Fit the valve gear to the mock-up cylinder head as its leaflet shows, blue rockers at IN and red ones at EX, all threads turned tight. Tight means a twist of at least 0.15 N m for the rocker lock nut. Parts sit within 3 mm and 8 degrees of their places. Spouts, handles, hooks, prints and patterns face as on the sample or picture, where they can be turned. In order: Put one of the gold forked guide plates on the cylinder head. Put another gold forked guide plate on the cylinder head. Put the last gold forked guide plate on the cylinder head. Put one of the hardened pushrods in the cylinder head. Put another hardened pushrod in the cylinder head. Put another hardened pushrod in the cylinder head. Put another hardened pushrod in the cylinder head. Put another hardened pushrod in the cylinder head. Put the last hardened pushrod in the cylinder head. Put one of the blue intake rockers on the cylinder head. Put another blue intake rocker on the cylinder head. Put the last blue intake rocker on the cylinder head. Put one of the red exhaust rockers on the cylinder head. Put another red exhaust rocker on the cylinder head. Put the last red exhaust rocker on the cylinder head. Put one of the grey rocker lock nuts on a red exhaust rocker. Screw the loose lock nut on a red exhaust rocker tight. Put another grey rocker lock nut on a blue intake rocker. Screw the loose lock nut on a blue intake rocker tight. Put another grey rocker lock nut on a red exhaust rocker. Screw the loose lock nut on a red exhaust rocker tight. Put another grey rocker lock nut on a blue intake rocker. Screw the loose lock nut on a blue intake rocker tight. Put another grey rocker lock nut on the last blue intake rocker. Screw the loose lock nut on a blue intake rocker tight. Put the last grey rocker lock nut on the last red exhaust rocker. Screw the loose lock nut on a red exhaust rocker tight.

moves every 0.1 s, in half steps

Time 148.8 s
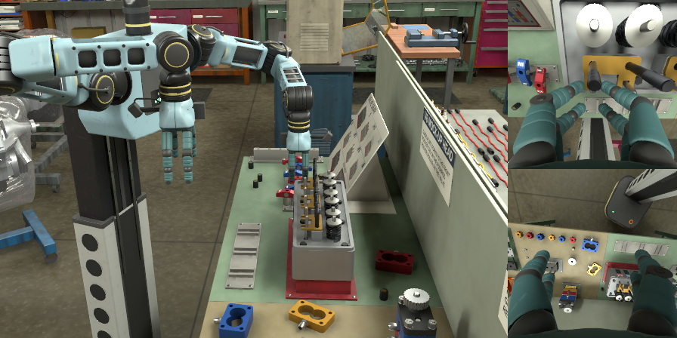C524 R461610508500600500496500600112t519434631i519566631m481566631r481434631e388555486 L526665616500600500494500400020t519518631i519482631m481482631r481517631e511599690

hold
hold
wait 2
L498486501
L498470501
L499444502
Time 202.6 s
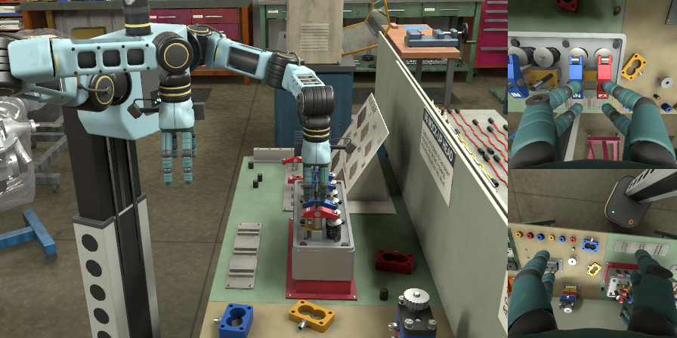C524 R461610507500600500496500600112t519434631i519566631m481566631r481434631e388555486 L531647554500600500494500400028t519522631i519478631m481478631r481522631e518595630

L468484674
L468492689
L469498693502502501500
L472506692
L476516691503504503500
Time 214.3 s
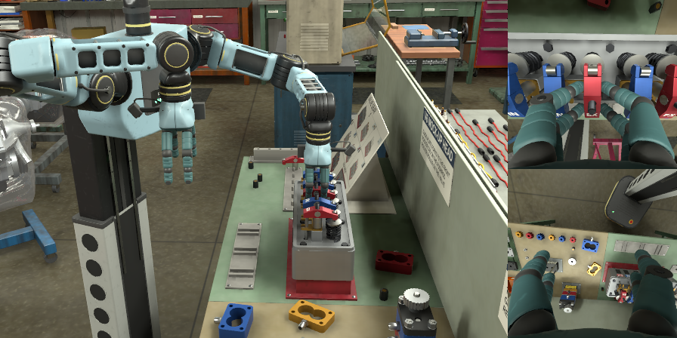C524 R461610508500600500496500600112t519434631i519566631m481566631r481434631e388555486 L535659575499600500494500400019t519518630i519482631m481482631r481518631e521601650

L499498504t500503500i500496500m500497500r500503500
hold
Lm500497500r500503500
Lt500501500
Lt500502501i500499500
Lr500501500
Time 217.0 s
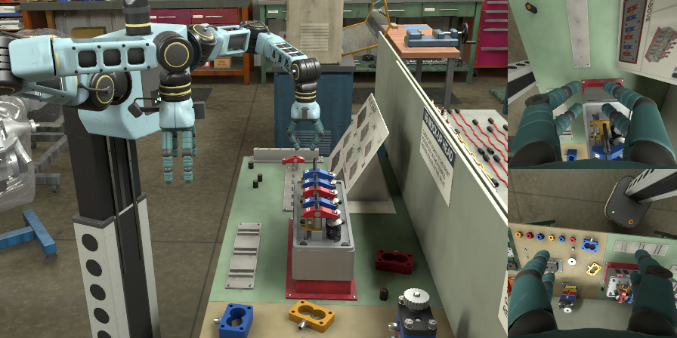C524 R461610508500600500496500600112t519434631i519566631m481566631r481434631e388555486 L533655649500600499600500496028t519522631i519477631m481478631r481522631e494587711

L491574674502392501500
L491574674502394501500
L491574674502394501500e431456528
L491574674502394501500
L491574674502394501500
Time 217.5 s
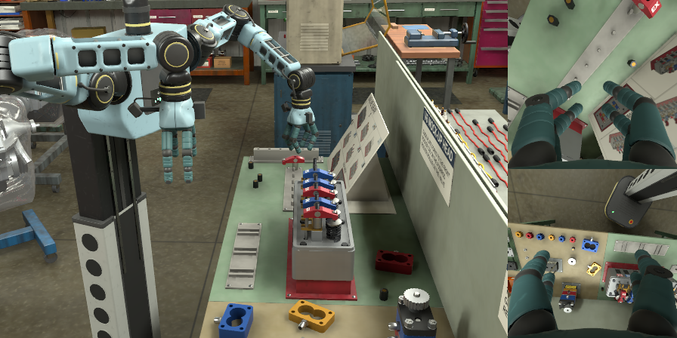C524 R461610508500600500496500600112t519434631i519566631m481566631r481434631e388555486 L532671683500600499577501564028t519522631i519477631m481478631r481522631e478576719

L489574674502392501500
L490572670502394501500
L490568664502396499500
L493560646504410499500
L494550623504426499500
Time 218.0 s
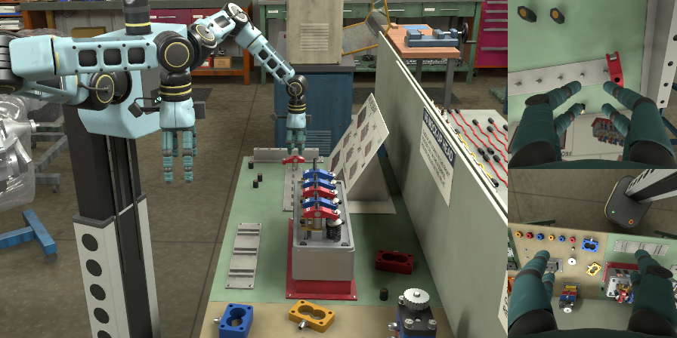C524 R461610508500600500496500600112t519434631i519566631m481566631r481434631e388555486 L531685715500600499517501599028t519522631i519477631m481478631r481522631e476575720

L496536586502448499500
L497524555502468499500
hold
hold
L498500501500498500500
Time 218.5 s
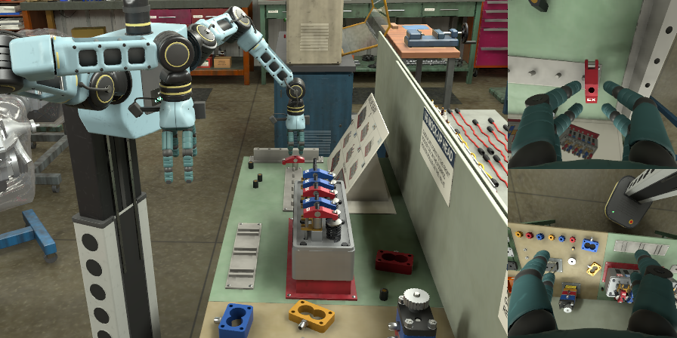C524 R461610508500600500496500600112t519434631i519566631m481566631r481434631e388555486 L530689725500600500498500600028t519522631i519477631m481478631r481522631e478578719

hold
hold
hold
L498506499
L499518498
L499536498
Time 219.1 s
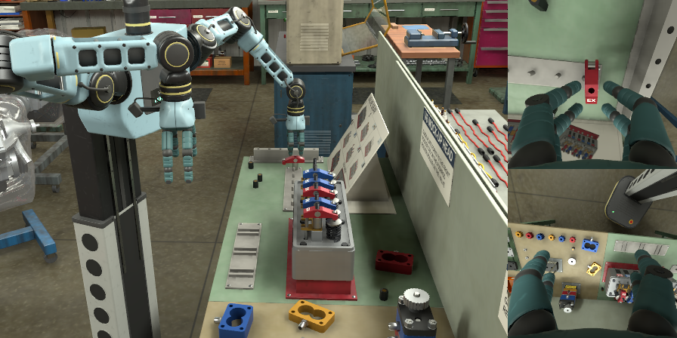C524 R461610508500600500496500600112t519434631i519566631m481566631r481434631e388555486 L531690725500600500498500600028t519522631i519477631m481478631r481522631e479579719

L499548498
L499546498
L498536499
L498522499
hold
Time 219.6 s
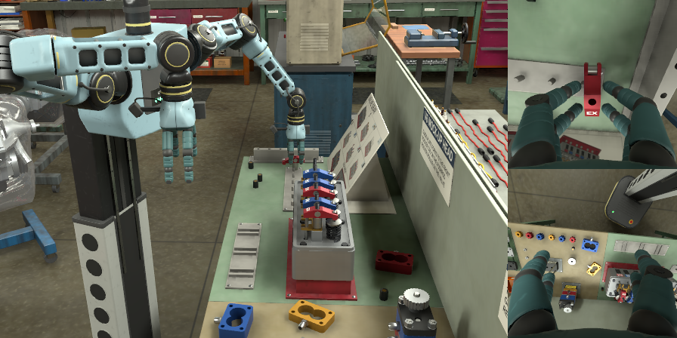C524 R462610508500600500496500600112t519434631i519566631m481566631r481434631e388555486 L531698725500600500498500600028t519522631i519477631m481478631r481522631e483583717

hold
hold
hold
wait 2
L497498497
hold
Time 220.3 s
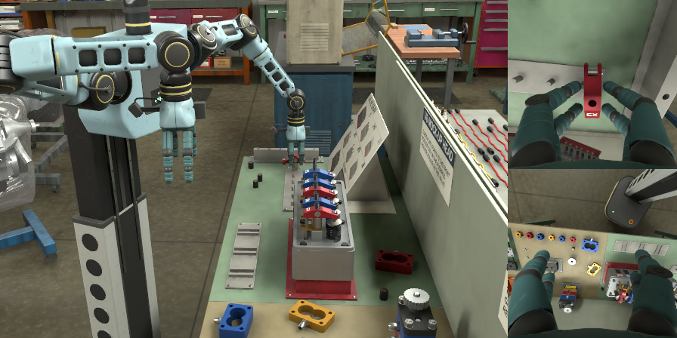C524 R461610508500600500496500600112t519434631i519566631m481566631r481434631e388555486 L531699724500600500498500600028t519522631i519477631m481478631r481522631e484584717

L497496497
hold
hold
hold
Lt500495500i500504500m500505500r500495500
hold
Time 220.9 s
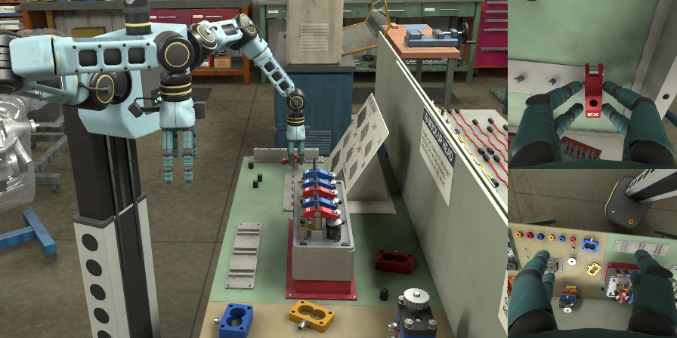C524 R461610508500600500496500600112t519434631i519566631m481566631r481434631e388555486 L531698724500600500498500600025t519520631i519479631m481480631r481520631e483584717

Lt500495500i500504500r500495500
Lt500501500i500504500m500505500r500495500
Lt500501500i500504500m500500501r500499500
Lt500496499i500504499m500504499r500495499
L498500499t500489497i500512496m500513495r500486495
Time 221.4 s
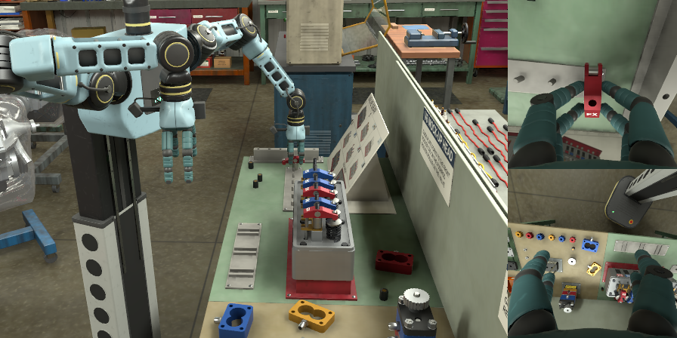C524 R461610508500600500496500600112t519434631i519566631m481566631r481434631e388555486 L531698724500600500498500600019t519518631i519483631m481482631r481517631e483583717

Lt500484494i500520491m500522490r500477490
Lt500484493i500523489m500524488r500476488
Li500523489
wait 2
L498486499
L498472499
L499446496
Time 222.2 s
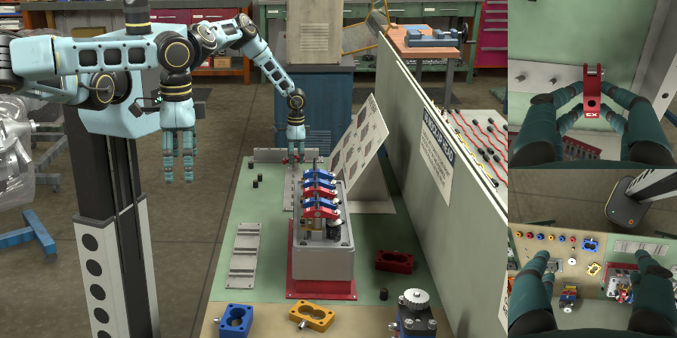C524 R462610508500600500496500600112t519434631i519566631m481566631r481434631e388555486 L531697724500600500498500600016t519515630i519483631m481483631r481516631e483583718

L497426489500504500500
L499414468500524500500e454460516
L500414444500548500500
L504424414500576500500
L505432391500594500500
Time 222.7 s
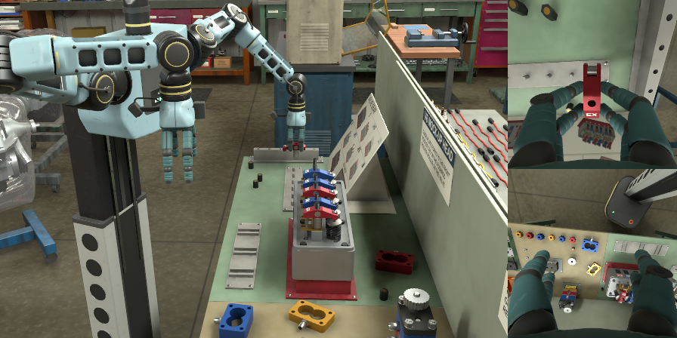C524 R461610508500600500496500600112t519434631i519566631m481566631r481434631e388555486 L531682717500600500518500598016t519515630i519483631m481483631r481516631e475575720

L506438377498606499500
L508440371498610499500
L506442371498610499500
L507442369500610500500
L504442370500610500500
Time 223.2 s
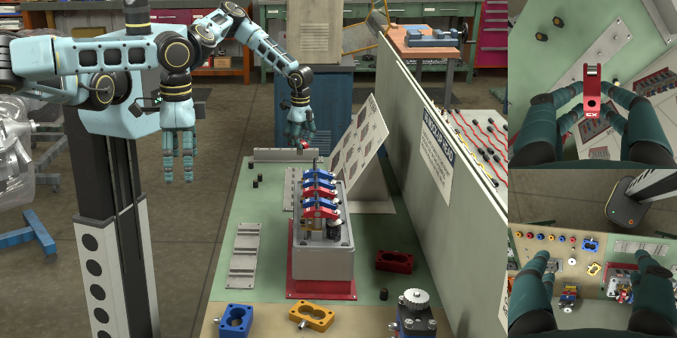C524 R461610508500600500496500600112t519434631i519566631m481566631r481434631e388555486 L533671692500600500580500560016t519515630i519483631m481483631r481515631e475574720

L506442371500610500500
L506442371498610501500
L506442371498610501500
L507442369498610501500
L507442369500610500500
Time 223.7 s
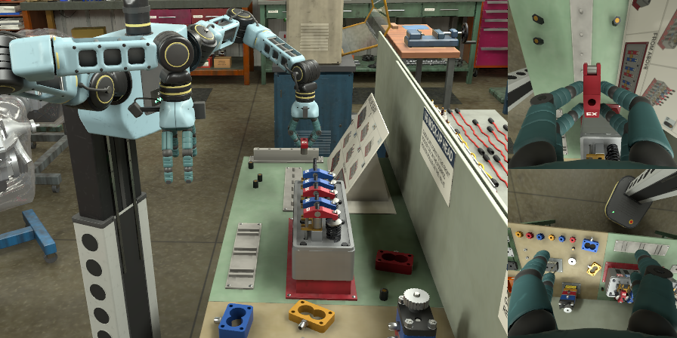C524 R461610508500600500496500600112t519434631i519566631m481566631r481434631e388555486 L534659666500600500599500488016t519515630i519483631m481483631r481516631e484579717

L507442369500610500500
L506442371498610499500
L506442371498610499500e585542435
L506442371498610499500
L506442373500612500500
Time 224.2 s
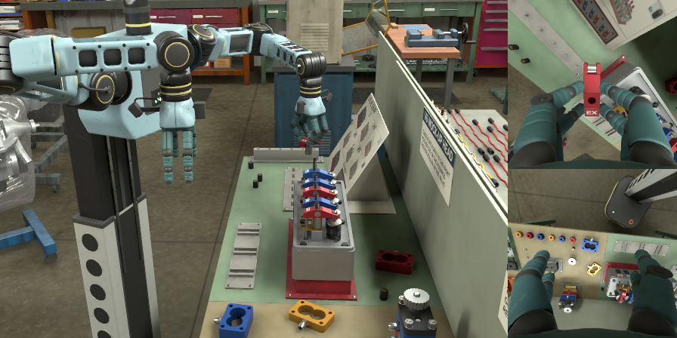C524 R461610508500600500496500600112t519434631i519566631m481566631r481434631e388555486 L536648640500600500564500423016t519515630i519483631m481483631r481515631e499589707

L505444374500610500500
L504452385498600499500
L504460399498586499500
L502472428498562499500
L499482452498542499500
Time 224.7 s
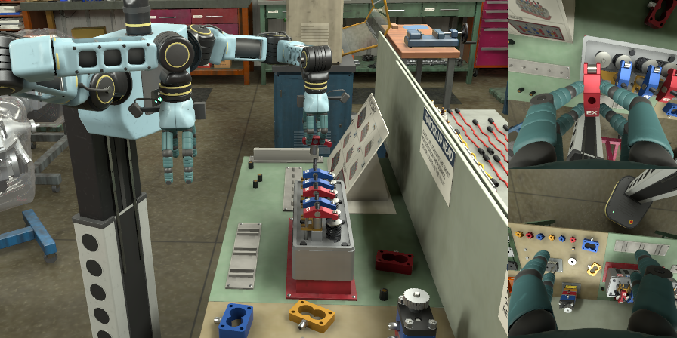C524 R461610508500600500496500600112t519434631i519566631m481566631r481434631e388555486 L537639618499600501503501400016t519515630i519483631m481483631r481516631e513593690

L499490475
hold
hold
hold
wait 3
L497500503
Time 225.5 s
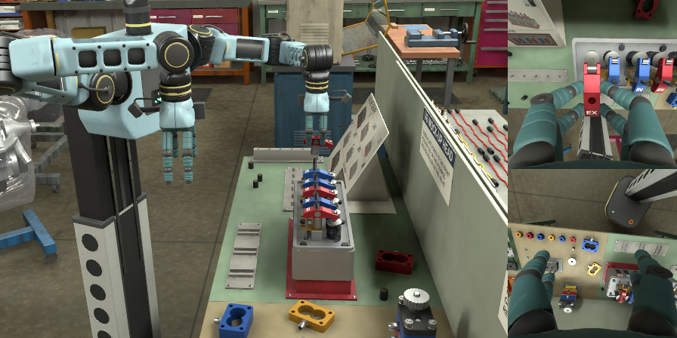C524 R461610508500600500496500600112t519434631i519566631m481566631r481434631e388555486 L538638614500600500494500400016t519515630i519483631m481483631r481516631e515593687

hold
hold
Lt500486494i500524488m500523489
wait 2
L498500501498500491500
L497506503499502483500
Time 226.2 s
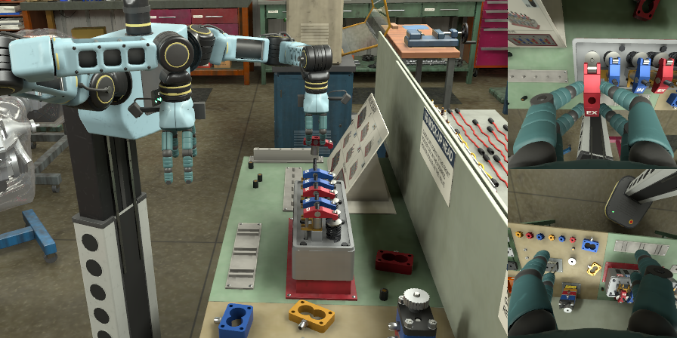C524 R461610508500600500496500600112t519434631i519566631m481566631r481434631e388555486 L538639615502600500494500400016t519515630i519483631m481483631r481516631e514593687

L495514503
L495522503
L498530501499500496500
L498540499
L498554501
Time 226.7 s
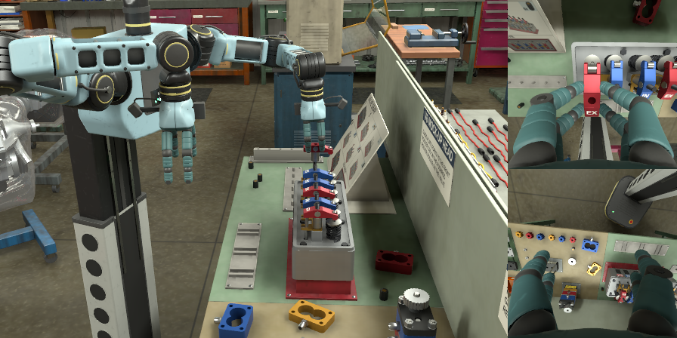C524 R461610508500600500496500600112t519434631i519566631m481566631r481434631e388555486 L537644615507600499493500400016t519515630i519483631m481483631r481516631e513595689

L498564501
L498566501
L498560501
L499544502
L499528502
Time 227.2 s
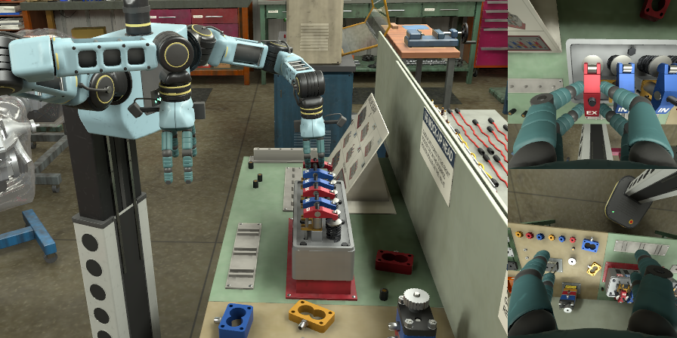C524 R461610508500600500496500600112t519434631i519566631m481566631r481434631e388555486 L537656615507600499493500400016t519515630i519483630m481483631r481516631e512599689

hold
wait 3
L498500501t500489496i500518492m500518493r500483493
Lt500496499i500506498m500506498r500494498
Lt500501500i500499500m500499500r500501500
Lt500503500i500497500m500497500r500503500
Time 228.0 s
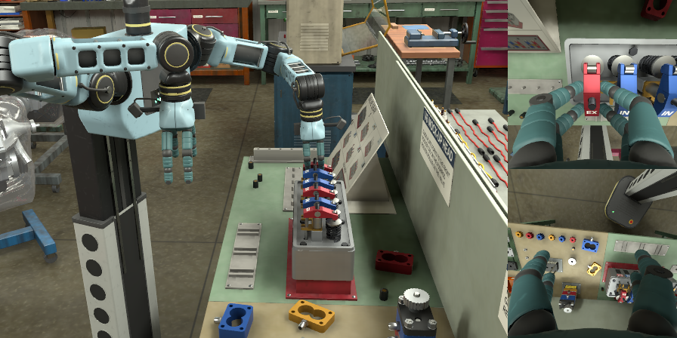C524 R461610508500600500496500600112t519434631i519566631m481566631r481434631e388555486 L537658615508600499493500400019t519517631i519481631m481482631r481517631e512599689

Lt500504500i500496500m500496500r500504500
hold
Lt500503500i500499500r500503500
Li500499500
Lt500502500m500499500r500502500
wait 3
L499486502
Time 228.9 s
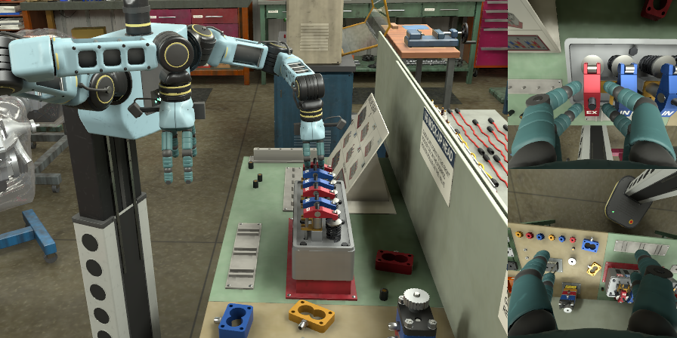C524 R461610508500600500496500600112t519434631i519566631m481566631r481434631e388555486 L537658615508600499493500400028t519522631i519478631m481478631r481522631e512599689

L499470502
L499442502
L498424501
L498424501
L498438501
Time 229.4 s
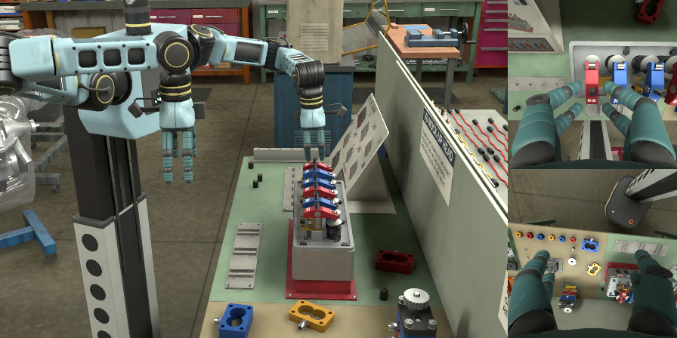C524 R461610508500600500496500600112t519434631i519566631m481566631r481434631e388555486 L537647615508600499493499400028t519522631i519478631m481478631r481522631e513596689

L498462501
L499480502
hold
hold
hold
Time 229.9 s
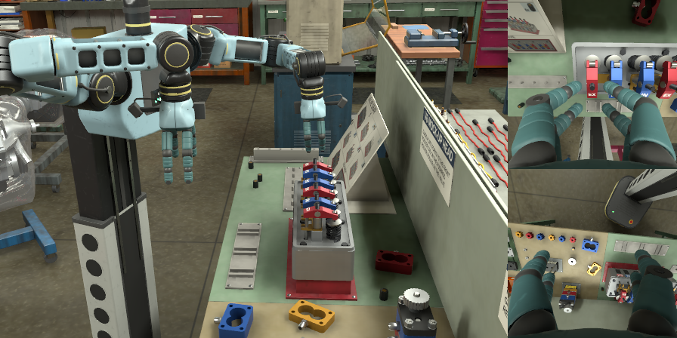C524 R461610508500600500496500600112t519434631i519566631m481566631r481434631e388555486 L537642615507600499493500400028t519522631i519478631m481478631r481522631e513595689

Li500499500
Lt500507502i500493502m500493502r500507502
Lt500521504i500479504m500479504r500521504
Lt500530502i500466502m500466502r500534502
Lt500535498i500464498m500464498r500536498
Li500474496m500474496r500526496
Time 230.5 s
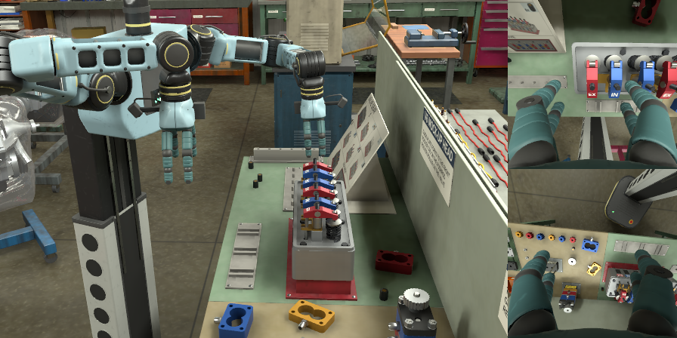C524 R461610508500600500496500600112t519434631i519566631m481566631r481434631e388555486 L537643615508600499493500400098t519558633i519444633m481444634r481556634e513595689

hold
hold
hold
L489502516500492500500t500495500i500506500m500505500r500495500
L479506536500480500500t500489500i500513500m500512500r500488500
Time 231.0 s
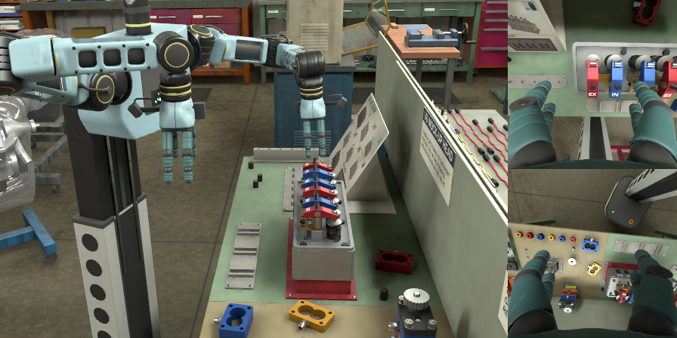C524 R461610508500600500496500600112t519434631i519566631m481566631r481434631e388555486 L537643616508600499495500400108t519562632i519438631m481437631r481563631e513595689

L461512570500462500500t500489500
L446520599500446500500t500489500i500511500m500511500r500489500
L435536623500432500500t500489499i500511498m500511499r500490499
L428552633502426501500t500489496i500512493m500511497r500489497
L428572635502426501500t500489489i500513488m500511491r500489492
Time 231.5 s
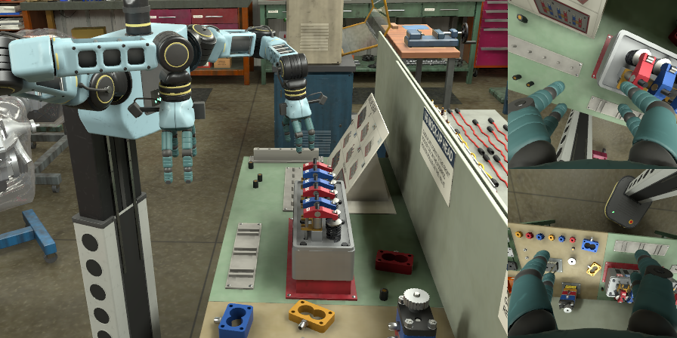C524 R461610508500600500496500600112t519434631i519566631m481566631r481434631e388555486 L526649636508600502534499406070t519543629i519457628m481455630r481545630e500590706

L429586629502428501500t500483482i500517483m500516484r500485485
L430596626502430501500t500486485i500514486m500515484r500485484
L431600624502430501500t500490489i500510489m500512487r500488486
L430600626502430501500t500492494i500508493m500508491r500491490e424446534
L432600626500432500500t500493496i500507496m500508494r500492494e435452523
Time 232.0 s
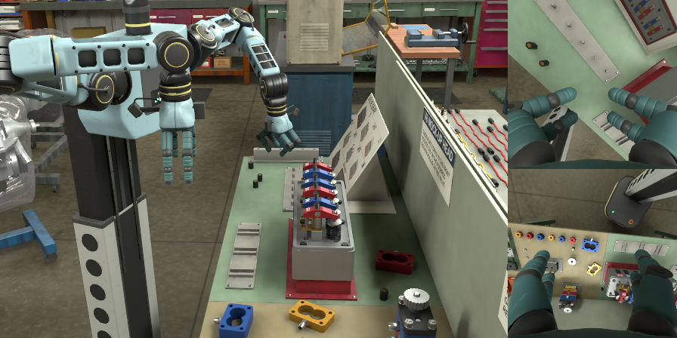C524 R461610508500600500496500600112t519434631i519566631m481566631r481434631e388555486 L513669661506600506574500433033t519524610i519475610m481474611r481526611e482578718

L432600626500432500500t500497498i500503498m500502497r500498497e447462516
L433600624500432500500t500498500i500503500m500503499r500497499
L434596620502432501500t500499500i500502499m500502499r500499499
L438590613502434501500t500496498i500506497m500507497r500494497
L446578599502444501500t500499500i500501500m500502500r500498500
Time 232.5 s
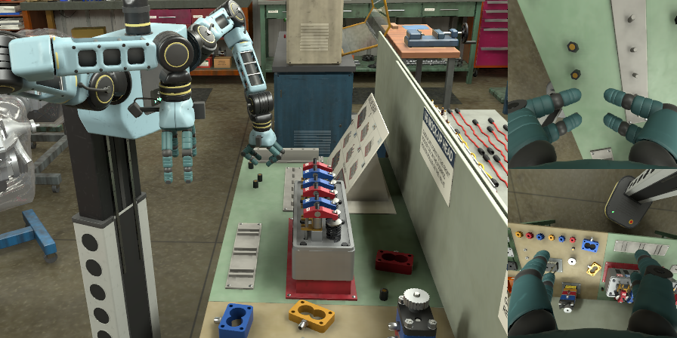C524 R461610508500600500496500600112t519434631i519566631m481566631r481434631e388555486 L501688685502600508597500474022t519520608i519481608m481480608r481521608e474573720

L455564583502456501500t500501501i500499501
L467546557502470501500
L477528537500482500500
L486514519
L494506507500496500500m500499500
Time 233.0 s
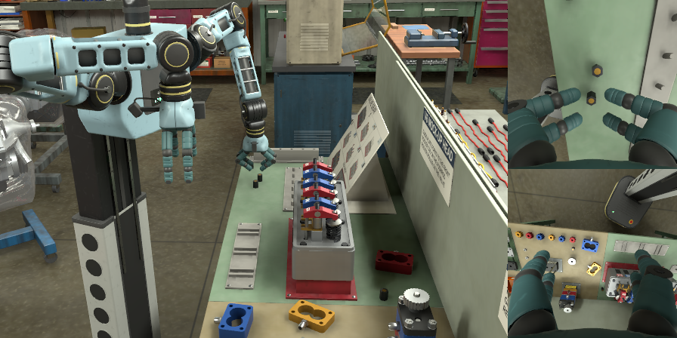C524 R461610508500600500496500600112t519434631i519566631m481566631r481434631e388555486 L496696695501600508600500491026t519521609i519479609m481480609r481521609e475574720

hold
hold
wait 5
L499498498
hold
hold
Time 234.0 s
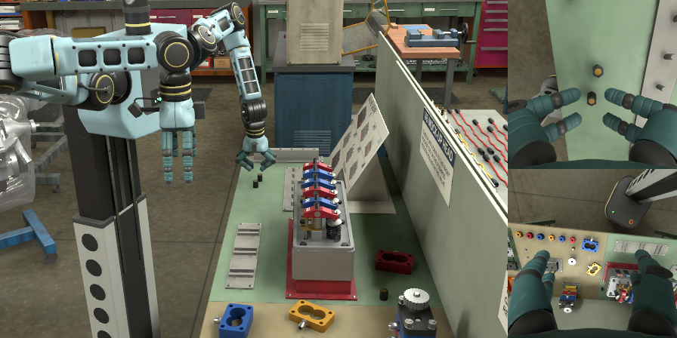C524 R461610508500600500496500600112t519434631i519566631m481566631r481434631e388555486 L496696695500600509600500492026t519521609i519479609m481479609r481521609e475574720

hold
Lm500506504r500494504
hold
Lm500506504r500494504
Lm500506503r500494503
Lm500507503r500493503
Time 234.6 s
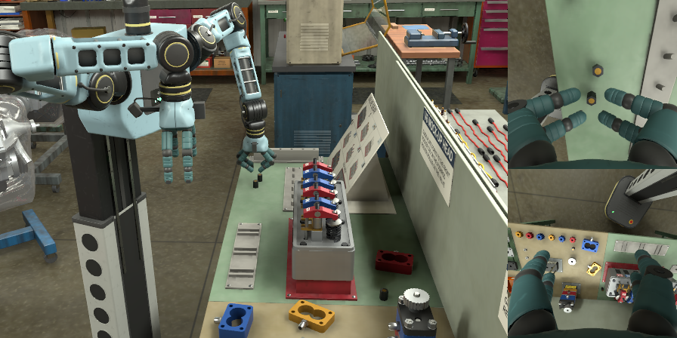C524 R461610508500600500496500600112t519434631i519566631m481566631r481434631e388555486 L496696695501600509600500492026t519521609i519479609m481485614r481515614e475574720

Lm500507503r500493503
Lm500507503r500493503
Lm500506503r500494503
Lm500502503r500497503
Lm500499504r500501504
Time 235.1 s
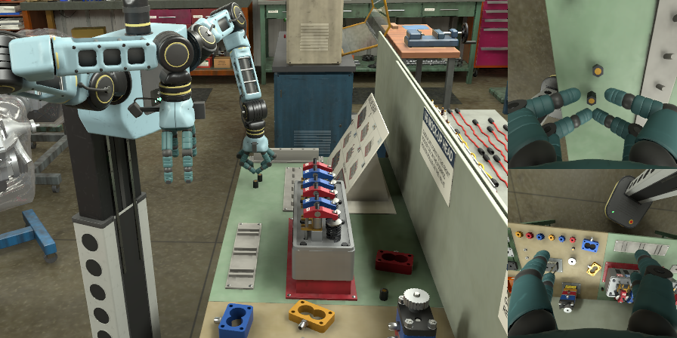C524 R461610508500600500496500600112t519434631i519566631m481566631r481434631e388555486 L496696695501600509600500492026t519521609i519479609m481493619r481507619e475574720

Lm500498505r500502505
Lm500497505r500503505
Lm500496505r500504505
Lm500495505r500505505
Lm500495504r500506504
